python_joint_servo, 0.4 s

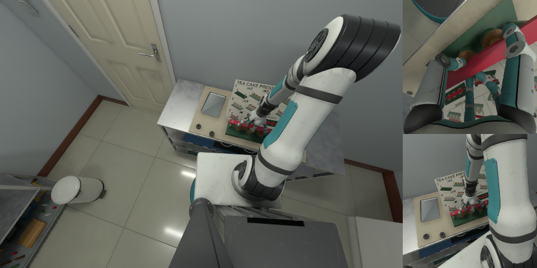R joints 18 30 129 0 20 -5, 432 -120 130, 1 0 -100, 97 -23 1, 28, tips 0 -26 147, 89 -29 145, 12 15 146, -12 15 145, -89 -29 145. Torso joints 797. Base. Camera 2 190 920, 40 2 -92, 6 -100 0
arm.servo_j([0.317, 0.532, 2.259, 0.008, 0.344, -0.095])
arm.gripper.move(0.028)
arm.move_thumb(0.000, -0.026, 0.147)
arm.move_index(0.089, -0.029, 0.145)
arm.move_middle(0.012, 0.015, 0.146)
arm.move_ring(-0.012, 0.015, 0.145)
arm.move_little(-0.089, -0.029, 0.145)
torso.move(0.797)
base.move(0.000, 0.000, 0.000)

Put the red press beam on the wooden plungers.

arm.servo_j([0.317, 0.557, 2.253, 0.009, 0.327, -0.095])
arm.gripper.move(0.013)
arm.move_thumb(0.001, -0.003, 0.134)
arm.move_index(0.090, -0.029, 0.145)
arm.move_middle(0.015, -0.002, 0.138)
arm.move_ring(-0.017, -0.001, 0.139)
